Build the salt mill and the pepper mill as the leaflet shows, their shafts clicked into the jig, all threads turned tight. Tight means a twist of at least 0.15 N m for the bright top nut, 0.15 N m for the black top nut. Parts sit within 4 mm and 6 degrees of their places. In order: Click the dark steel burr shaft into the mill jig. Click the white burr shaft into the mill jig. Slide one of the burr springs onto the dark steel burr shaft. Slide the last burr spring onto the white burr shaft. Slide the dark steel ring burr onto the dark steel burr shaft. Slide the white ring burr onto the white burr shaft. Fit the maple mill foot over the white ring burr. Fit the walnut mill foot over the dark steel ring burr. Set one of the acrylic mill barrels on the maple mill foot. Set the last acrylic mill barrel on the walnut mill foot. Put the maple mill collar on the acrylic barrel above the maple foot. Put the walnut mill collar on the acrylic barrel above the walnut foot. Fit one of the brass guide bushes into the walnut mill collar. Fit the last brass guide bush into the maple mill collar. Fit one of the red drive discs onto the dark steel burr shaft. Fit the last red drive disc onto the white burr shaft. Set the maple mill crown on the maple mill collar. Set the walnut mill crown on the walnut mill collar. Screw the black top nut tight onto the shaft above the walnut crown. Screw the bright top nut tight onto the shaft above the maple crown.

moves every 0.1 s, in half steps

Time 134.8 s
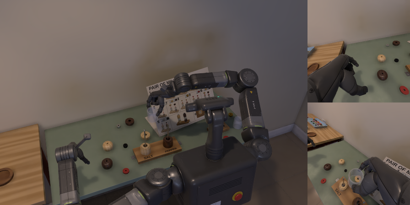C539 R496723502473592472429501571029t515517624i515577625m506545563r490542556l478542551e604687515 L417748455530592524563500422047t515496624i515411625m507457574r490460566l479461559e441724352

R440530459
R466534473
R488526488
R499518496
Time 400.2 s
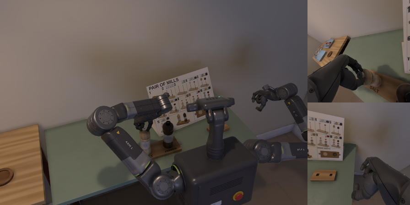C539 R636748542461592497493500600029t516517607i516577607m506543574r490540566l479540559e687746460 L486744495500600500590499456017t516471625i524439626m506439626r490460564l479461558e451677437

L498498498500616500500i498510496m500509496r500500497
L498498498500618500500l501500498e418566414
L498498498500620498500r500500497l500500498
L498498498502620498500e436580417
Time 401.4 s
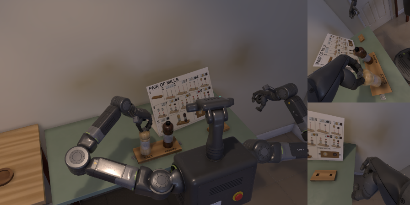C539 R636748542461592497493500600029t516517607i516577607m506543574r490540566l479540559e687747460 L486744495499600500411499454016t516470625i524439626m506438626r490458557l478459552e426714420

L498498500500622500500t499483494r500499499l500499499
L498498500498620500500e533506598
L498498500498616500500
L498498500500604500500e542486583
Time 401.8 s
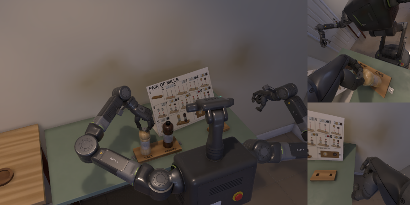C539 R636748542461592497493500600029t516517607i516577607m506543574r490540566l479540559e687747460 L486744495500600500404500528016t515470624i524439626m506439625r490458556l478458551e431716437

L498496500500578500500
L498496500500542502500
hold
hold
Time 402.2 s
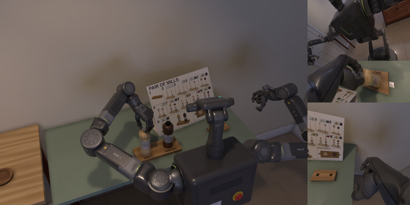C539 R636748542461592497493500600029t516517607i516577607m506543574r490540566l479540559e687746460 L486744495501600500415500552016t515470624i524439626m506438626r490458556l478458551e436715445

hold
L498496500500496502500t500490497i499506498m500505498
L498496500500494500500t500499500i500501500m500501500
Lt500501500i500499500m500499500
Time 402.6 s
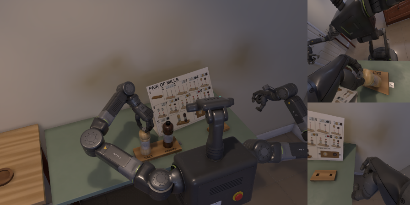C539 R636748542461592497493500600029t516517607i516577607m506543574r490540566l479540559e687746460 L486744495501600500414500550019t516471624i524438626m506437626r490458556l478458551e436715445

L498498498500492500500t500502500i500498500m500499500
L498498498500468502500t500502500i500498500m500498500
L498498498500438502500t500502500i500498500m500498500e474496451
L496498497500408500500t500504500i500494500m500494500r500502502l500501501
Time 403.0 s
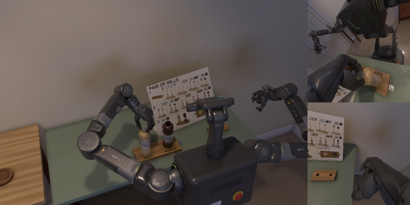C539 R636748542461592497493500600029t516517607i516577607m506543574r490540566l479540559e687746460 L486743495500600500404500527023t515474624i524435626m506435626r490458556l478458551e433715440

L496500497500392500500t500502500r500502506l501502505e462492408
L498500498502382500500i499497500r500501505l500502503
L500498498502382500500m500499500r500500504l501502506
L500496498502384498500r500500502e483482416
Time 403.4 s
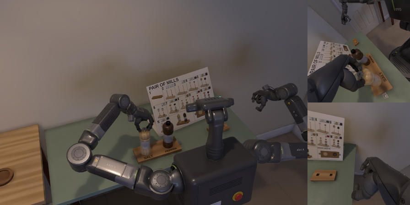C539 R636748542461592497493500600029t516517607i516577607m506543574r490540566l479540559e687747460 L486744495499600500412499453029t515475624i523431626m506431626r490459561l479461556e427713423

L500498498500386498500m500501499r500500502l501501504
L500498498500388498500r500500502
L500500498500388500500r500500502
L498498500500390500500r500500502l500500501e511458498
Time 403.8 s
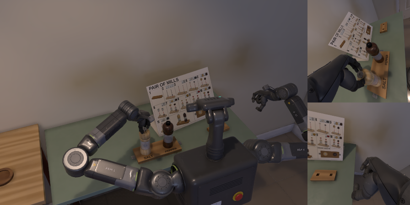C539 R636748542461592497493500600029t516517607i516577607m506543574r490540566l479540559e687746460 L486744495500600499465499406029t515475624i523431626m506432625r490460564l479461559e426708414

L500498500500390500500r500500502
L500498500500390500500
L500498500502384500500e543430567
L498498502500382500500
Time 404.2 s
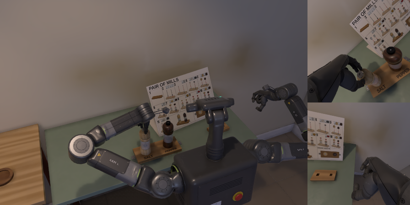C539 R636748542461592497493500600029t516517607i516577607m506543574r490540566l479540559e687747460 L486744495500600500537500407029t515475624i523432626m506432625r490460566l479461560e431698421

L498498502500380500500e567424588
L498498500500380500500
L498500500500378502500e591424580
L498500498498386502500e599418559
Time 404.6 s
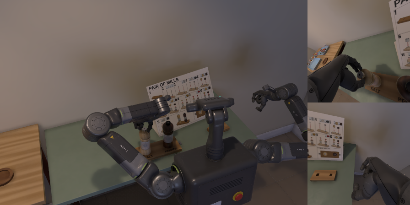C539 R637748542461592497493500600029t516517607i516577607m506543574r490540566l479540559e687747460 L486744495500600500592500460029t515475624i523432626m506432625r490460566l479461560e444685437

L498498498498398500500e592428543
L498496498500428500500e564456528
L498498500500462500500
hold
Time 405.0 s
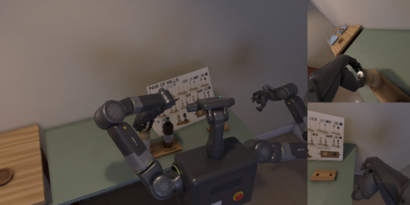C539 R637748542461592497493500600029t516517607i516577607m506543574r490540566l479540559e687746460 L486743495500600500600500501029t515475624i523432626m506432625r490460566l479461560e457675442

hold
L498500498
Lt500497500i500504499m500502500
L500500498500504500500t500495500i500507499m500505500
L500498498500506500500t500495500
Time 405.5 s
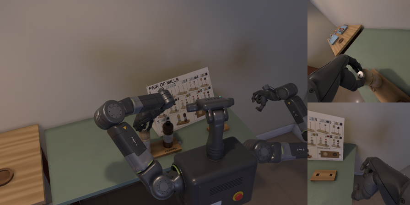C539 R636748542461592497493500600029t516517607i516577607m506543574r490540566l479540559e687747460 L486744495500600500600500500024t515473624i523435625m506433625r490460566l479461560e458675443

L498498498t500495500m500505500
Lt499500500i500499500m500505500
Lm500505500
L498500498500506500500t500493498i500502499m500502499
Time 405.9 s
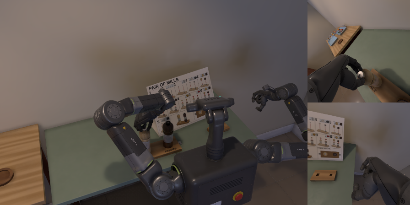C539 R636748542461592497493500600029t516517607i516577607m506543574r490540566l479540559e687747460 L486743495500600500600500498020t515472625i523436625m506438626r490460566l479461560e457675442

L498500500500532500500t502480494i499509498m499506497r500500498l500499498
L498500500500562498500t502478493i499510497m499507496r500500497l501500497e466508465
L498498500500590498500t502482495i499508498
L498498498500606498500t502480493i498509497m500508496r500500497l501499497
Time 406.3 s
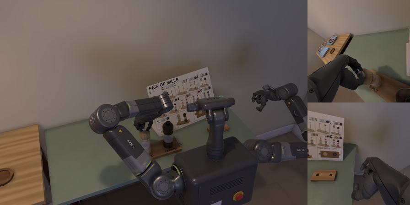C539 R637748542461592497493500600029t516517607i516577607m506543574r490540566l479540559e687746460 L487744495500600500594500465016t516469624i524438625m505439625r490460563l479461557e451676437

L498498498500616500500t502477492i498511497m500510496r500500497l501500497e419550420
L498500500500620500500t501476491i498512496m500511495
L498498500502620500500t501474490i498513496r500500497l500500498
L498500500500618498500t501472488i498514495m500513494l500500498e433582421
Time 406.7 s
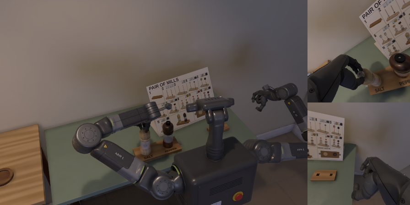C539 R636748542461592497493500600029t516517607i516577607m506543574r490540566l479540559e687746460 L486744495500600499543499410015t516468624i524438625m505439625r491460560l479461554e436688422

L498500500500614498500t501471488i497515495r500499497
L498498500500608500500t502469486i497516494m500515493l500499498
L500500500502606500500
L500498500502606500500r499499499e478566500
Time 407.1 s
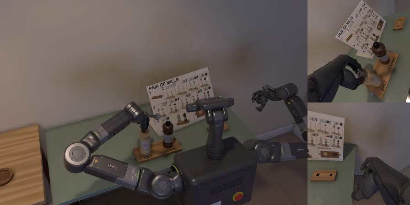C539 R636748542461592497493500600029t516517607i516577607m506543574r490540566l479540559e687746460 L486744495500600500473499404015t516468624i524438625m505439625r491459557l479460552e428701412

L500498500500608500500l500499499e482576531
L500500500500612500500
L500500500500616500500r500499499
L500500498500620500500
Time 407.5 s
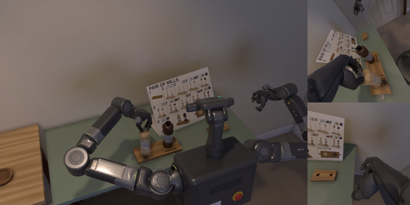C539 R636748542461592497493500600029t516517607i516577607m506543574r490540566l479540559e687746460 L486744495500600500416500445014t516468624i524438625m505439625r490458556l478459551e426713420

L500500498500622500500
L500500498500622500500e533510599
L500500498500616500500
L500498498500602502500t501470487r500499500e540488581
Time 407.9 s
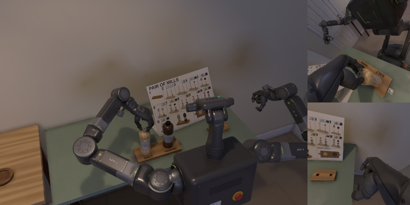C539 R636748542461592497493500600029t516517607i516577607m506543574r490540566l479540559e687746460 L486744495501600501402501520014t516468624i524438625m505439625r490458556l478459551e431716437

L501498496500578502500
L501498496500542502500
hold
L499498496500502502500
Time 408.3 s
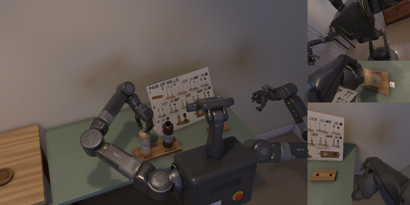C539 R636748542461592497493500600029t516517607i516577607m506543574r490540566l479540559e687746460 L486744495501600500415501552014t516468624i524438625m505439625r490457556l478459551e436715445

hold
Lt500475490i497513495m500512494
L501498496500496502500t500490497i499505498m500505498
L499498496500494502500t500501500i500499500m500499500
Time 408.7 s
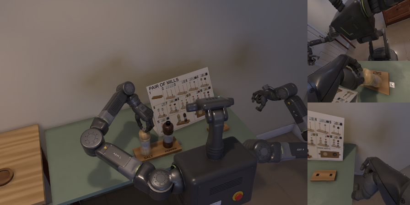C539 R636748542461592497493500600029t516517607i516577607m506543574r490540566l479540559e687746460 L486744495501600500414501552016t516469624i524438625m505439625r490457556l478459551e436715445

L499498496502494502500t500501500
Lt500501500i500498500m500498500
Lt500501500i500498500m500498500
L498500498500496502500t500504500i500495500m500495500r500501501l500500501
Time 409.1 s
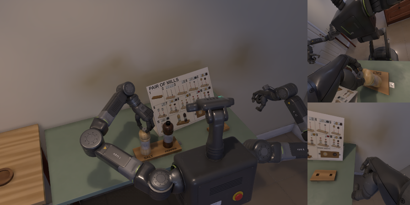C539 R637748542461592497493500600029t516517607i516577607m506543574r490540566l479540559e687746460 L486744495500600500413500550021t516472624i524435625m505436625r490457556l478459551e435715444

L498500498500472502500t500505500i500495500m500494500r500502503l500501503
L498500498500442500500i500497500m501496500r500503504e476494453
L496498497500410500500t500502500m501498500r500501506l501502506
L496498497500392500500r500501504l500500504
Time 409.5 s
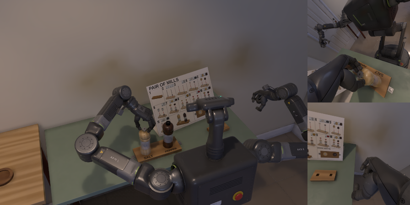C539 R636748542461592497493500600029t516517607i516577607m506543574r490540566l479540559e687746460 L486744495499600500401499511030t516476624i524431625m506431625r490460562l479461556e432714437

L499498496500384500500t499499500l500500502e465492402
L500498498502380498500r500500502l500500502
L500498498502382498500r500500502
L498498498502386500500e490478431
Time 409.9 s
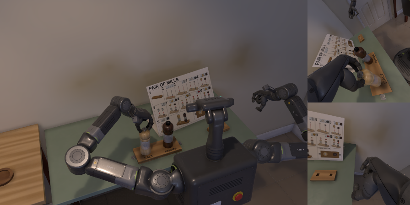C539 R636748542461592497493500600029t516517607i516577607m506543574r490540566l479540559e687747460 L486744495500600500421500439029t515475624i524431625m506431625r490460564l478461558e426712420

L498498498500388500500r500500502l500500501
L500496498500390498500
L500498500500392498500
L500498500500392500500l501500501e519448520
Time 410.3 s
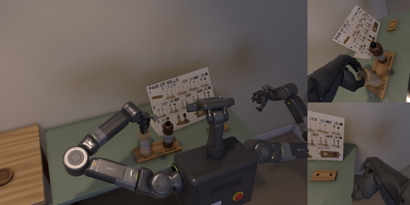C539 R636748542461592497493500600029t516517607i516577607m506543574r490540566l479540559e687746460 L486744494500600499480499402029t515475624i524431625m506431625r490460566l478461559e427707414

L498498500500388500500
L498498500500384500500
L498498502500380500500e554424581
L500500502500380500500
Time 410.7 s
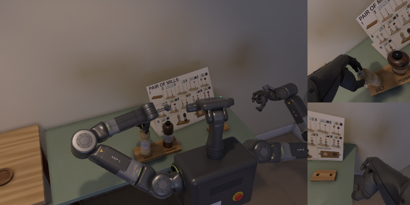C539 R636748542461592497493500600029t516517607i516577607m506543574r490540566l479540559e687747460 L486744495501600500553500415029t515475624i524431625m506431625r490460566l479461560e433694424

L498500500500380502500e577430591
L498500498500380502500e587430583
L498498498498384502500e596422564
L498498500498398500500e589432547
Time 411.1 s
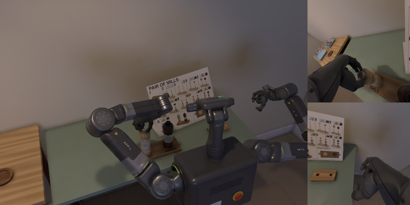C539 R637748542461592497493500600029t516517607i516577607m506543574r490540566l479540559e687746460 L486744495500600500597500475029t515475624i524431625m506431625r490460566l479461560e449681439

L498498498500422500500
L498498498500458500500
hold
L498500500
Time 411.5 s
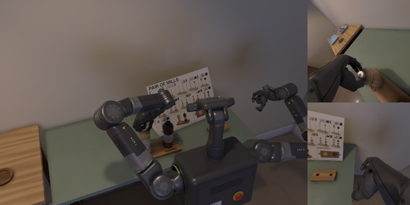C539 R636748542461592497493500600029t516517607i516577607m506543574r490540566l479540559e687746460 L486744495500600500600500501029t515475624i524431625m506431625r490460566l479461560e457676443

hold
Lt500497500i500501500m500502500
L500498500500504500500t500495500i500504500m500505500
L498498502500506500500t500495500
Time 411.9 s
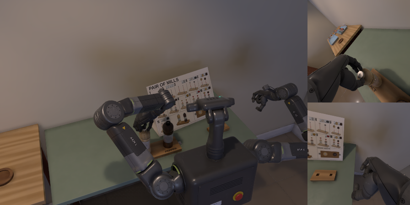C539 R637748542461592497493500600029t516517607i516577607m506543574r490540566l479540559e687746460 L486744495500600500600500499023t515472625i524433625m506434625r490460566l479461560e457676443

Lt500495500i500504500m500505500
L498500500t501500500i500504500m500505500
Li500504500m500505500
L498500498500504500500t500500499i500505500m500500499
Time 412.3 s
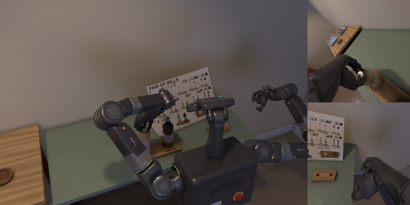C539 R636748542461592497493500600029t516517607i516577607m506543574r490540566l479540559e687746460 L486744495500600500600500498020t515473625i524438625m506438626r490460566l479461560e456676443

L498500498500528498500i500505500m500499499
L500500500500556498500t500494499i499501500m500503499
L498498498500586498500t501482495i498507497m500510497r500500498l500500498e449518448
L498498498500604500500t502474491i497511495m499513495r500500497
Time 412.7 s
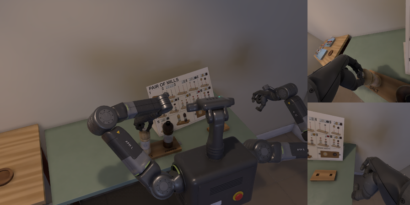C539 R636748542461592497493500600029t516517607i516577607m506543574r490540566l479540559e687746460 L486744495501600499591499460017t516471624i524439625m507439625r490460565l479461559e451678438

L498498498502614500500l500500497e425544421
L498498498502616500500t502473490i498514495m499513494r500500497
L498498498502618498500t502471488i498515494m500515493r500500497l501500498
L498498498500616498500t502468486i498517493m500516492l501499498e435576419
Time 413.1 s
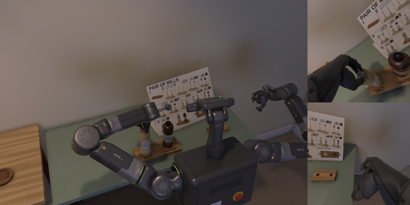C539 R636748542461592497493500600029t516517607i516577607m506543574r490540566l479540559e687746460 L486744495500600500539500408016t516470624i524439625m506439625r491460561l479460556e436688423

L498498500500612500500r500500497l501499498
L498498500500610500500l500500498
L498498500500606498500t502469488i496516494r500500497l500500498
L498498500500606498500t501477492i496512496m499512495l500500498
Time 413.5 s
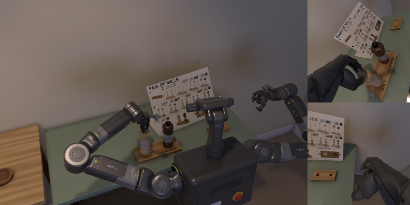C539 R636748542461592497493500600029t516517607i516577607m506543574r490540566l479540559e687746460 L486744495500600499469499405015t515469624i525439625m507439625r491460559l479460553e428701413

L500496498502600498500r499499498l500500498e483566515
L500496498502594498500t502478492l500499498
L498498498500572498500
L500498498500540500500r500499499l500499499
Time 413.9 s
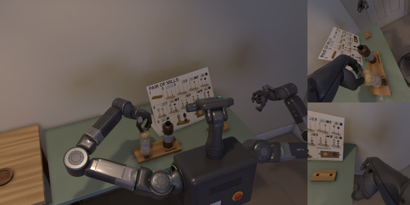C539 R636748542461592497493500600029t516517607i516577607m506543574r490540566l479540559e687747460 L486744495501600500424500434016t517470624i523438626m507440625r490459557l479459551e426711417

hold
Lt499475490i498515494m499512494r500498499
Lt500472489i498517494m499513494
L498498498500504500500t500469487i497518493m499515493
L498498498500526500500i497518493
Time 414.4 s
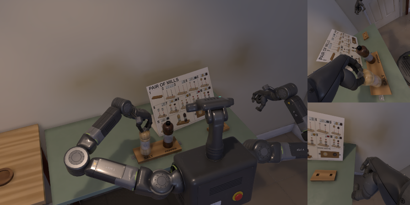C539 R636748542461592497493500600029t516517607i516577607m506543574r490540566l479540559e687747460 L486744495500600500423500436015t517469624i524438625m506440625r490457556l478459551e426712417

L498498498500550500500m499515492
L498498498500566500500
L498498498500570500500e511504549
L498498498500570500500
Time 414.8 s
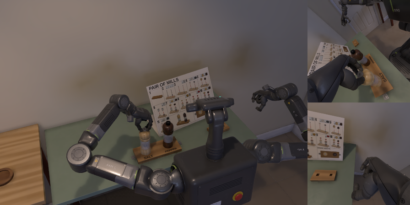C539 R636748542461592497493500600029t516517607i516577607m506543574r490540566l479540559e687747460 L486744495500600500405500469014t518468624i524439625m504441625r490457556l478459551e427714424

L500498498500570502500
L500498498500572502500t498471487
L500496498500570500500
L498496498500570500500e528496560
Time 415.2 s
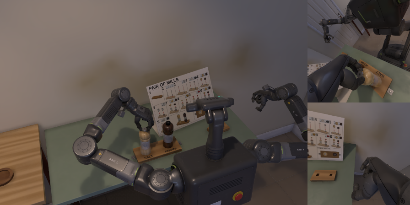C539 R636748542461592497493500600029t516517607i516577607m506543574r490540566l479540559e687747460 L486744495500600500401500514014t518468624i524439625m504441625r490457556l478459551e431715435

L498496498500566500500
L498496498500546502500t496471488
hold
L498496498500504500500
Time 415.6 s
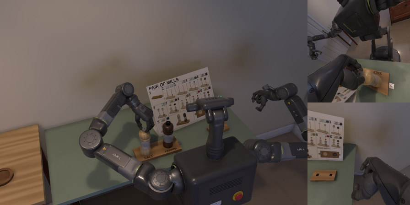C539 R637748542461592497493500600029t516517607i516577607m506543574r490540566l479540559e687746460 L486744495500600500410500544014t518468624i524439625m504441625r490457556l478459551e435714443

hold
hold
hold
Lt495471488m501515492
L499494496
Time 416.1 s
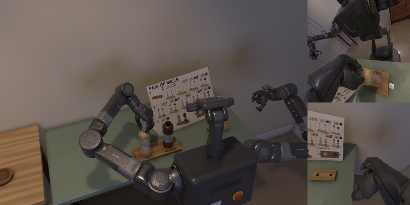C539 R636748542461592497493500600029t516517607i516577607m506543574r490540566l479540559e687746460 L486744495500600500410500544014t517468624i524439625m504441625r490457556l478459551e435714443

hold
hold
hold
L499494496500498500500t498485495i498509497m501508496
L499494496500496500500t501500500i500501500m500501500
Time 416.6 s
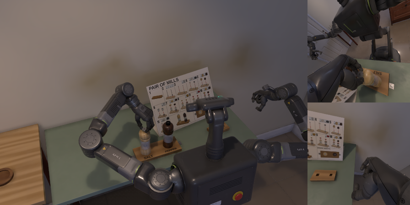C539 R636748542461592497493500600029t516517607i516577607m506543574r490540566l479540559e687746460 L486744495500600500410500543014t514469624i524439625m505440625r490457556l478459551e434714442

L499494496500496500500t500501500i500499500m500499500
Lt500501500i500498500m500498500
Lt500501500i500498500m500498500
L498500498500494500500t500502500i500497500m500497500
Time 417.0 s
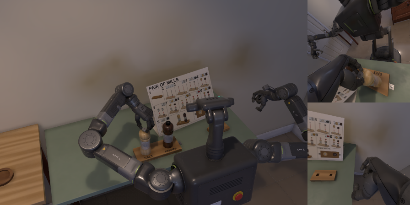C539 R636748542461592497493500600029t516517607i516577607m506543574r490540566l479540559e687746460 L486743495500600500409500542020t514472624i525437626m505438626r490457556l478459551e434714442

L498500498500468500500t500505500i500495500m500493500r500500503l500500502
L498500498500436500500t501504500i499495500m501493500r500501504l500501503e474496444
L496498497500404500500i499497500m501496500r500503505l501502506
L496498497502384500500t501500500m501499500r500502505
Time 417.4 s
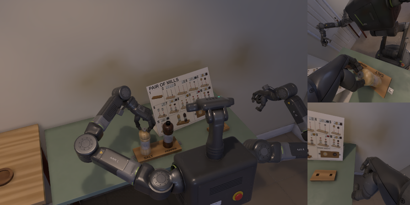C539 R636748542461592497493500600029t516517607i516577607m506543574r490540566l479540559e687747460 L486744495500600499400500508030t515476624i524431626m505431626r490459560l478460554e430714434

L499498496502376500500r500500504l500500503e469488401
L501498496502376500500m501500500r500499503l500500502
L500496498500382500500r500500502l500500502e491470427
L500498500500386498500r500500502
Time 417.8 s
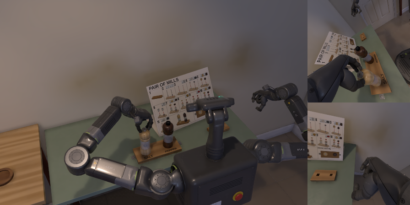C539 R636748542461592497493500600029t516517607i516577607m506543574r490540566l479540559e687746460 L486744495499600499425499434029t515475624i524431626m506431626r490459564l478460558e426711417

L500498500500390498500e504462466
L500498498502394498500r500501501l500500501
L498498500502398500500r500501501e517450509
L498498500500402500500
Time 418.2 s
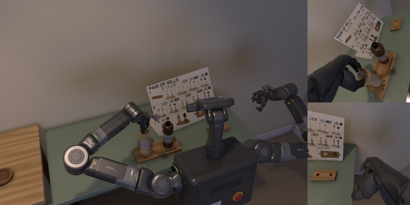C539 R636748542461592497493500600029t516517607i516577607m506543574r490540566l479540559e687747460 L486743494500600500485500401029t515475624i524431626m506431626r490460566l478461559e428703414

L498498502500420500500
L500498500500452500500
L498498500
hold
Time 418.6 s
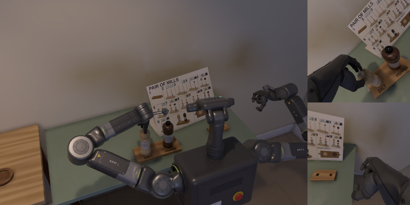C539 R637748542461592497493500600029t516517607i516577607m506543574r490540566l479540559e687747460 L486743495500600500522500402029t515475624i524431626m506431626r490460566l478461560e431697419

hold
hold
hold
L500500500
L500502500
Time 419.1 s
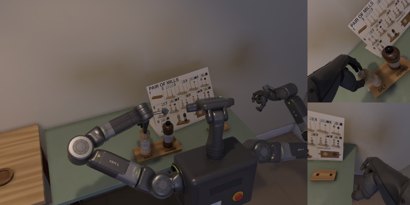C539 R637748542461592497493500600029t516517607i516577607m506543574r490540566l479540559e687747460 L486743495500600500522500402029t515475624i524431626m506431626r490460566l478461560e431697419

hold
L498502500
hold
hold
L498498500500502500500t500498500i500503500m500502500
